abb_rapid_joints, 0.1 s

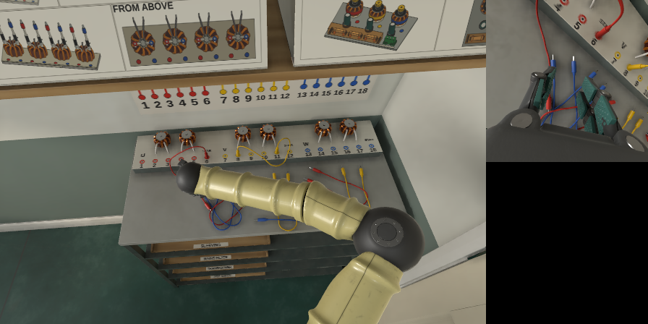R joints 111 29 66 112 78 61 51, 744 19 79, 40 10 -91, 56 -81 16, 50. Torso joints 588. Base. Camera 302 -233 965, 53 13 -84, 20 -98 -3
MoveAbsJ [111.1,28.5,65.5,111.9,78.0,61.4,50.7], vmax, fine, tool0;
g_MoveTo 49.6;
Set_torso [588.1];
Set_base [0.0,0.0,0.0];

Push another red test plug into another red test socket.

MoveAbsJ [110.3,26.4,67.1,106.2,93.3,67.2,37.3], vmax, fine, tool0;
Set_base [0.1,0.0,0.0];
